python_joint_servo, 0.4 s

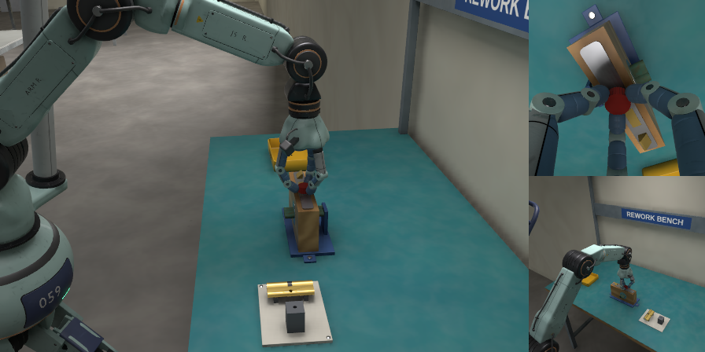R joints -22 30 75 -5 65 -121, 523 215 124, 1 0 -100, -81 58 -1, 20, tips 0 -17 146, 16 9 146, -16 10 146. Torso joints 174. Base. Camera 747 -661 577, -30 85 -43, 95 32 -3
arm.servo_j([-0.392, 0.517, 1.301, -0.081, 1.139, -2.104])
arm.gripper.move(0.020)
arm.move_thumb(0.000, -0.017, 0.146)
arm.move_index(0.016, 0.009, 0.146)
arm.move_middle(-0.016, 0.010, 0.146)
torso.move(0.174)
base.move(0.000, 0.000, 0.000)

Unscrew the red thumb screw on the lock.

arm.servo_j([-0.393, 0.517, 1.299, -0.080, 1.139, -2.881])
arm.gripper.move(0.005)
arm.move_thumb(0.000, -0.004, 0.139)
arm.move_index(0.000, 0.000, 0.136)
arm.move_middle(0.000, 0.001, 0.137)
